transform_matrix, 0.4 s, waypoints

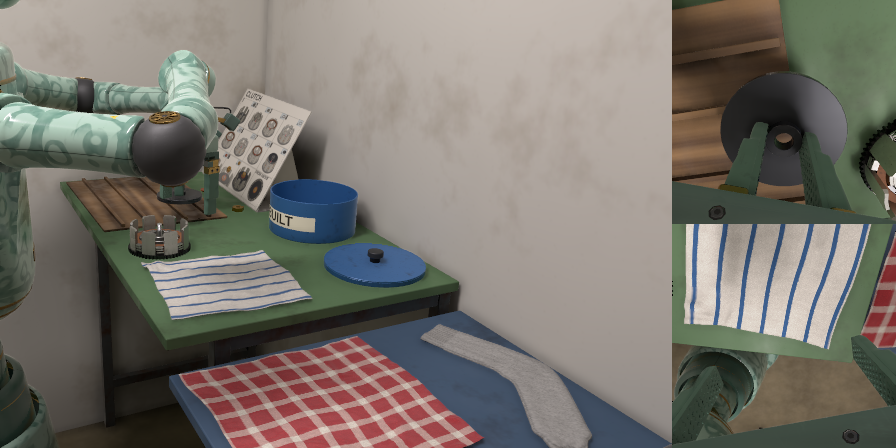R 407 -176 187, 0 0 -100, 43 -90 0, 110. L 485 238 84, 0 0 -100, -27 -96 0, 29. Base. Camera 146 -1289 537, 42 85 -32, 90 -42 7
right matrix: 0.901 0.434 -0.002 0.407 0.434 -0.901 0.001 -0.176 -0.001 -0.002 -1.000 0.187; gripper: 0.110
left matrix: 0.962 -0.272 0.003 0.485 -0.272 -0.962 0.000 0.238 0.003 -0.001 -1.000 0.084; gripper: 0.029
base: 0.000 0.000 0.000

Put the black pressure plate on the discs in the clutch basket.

right matrix: 0.901 0.434 -0.001 0.407 0.434 -0.901 0.001 -0.176 -0.001 -0.002 -1.000 0.187
left matrix: 0.757 -0.654 -0.003 0.411 -0.654 -0.757 -0.004 0.088 0.000 0.005 -1.000 0.098; gripper: 0.000
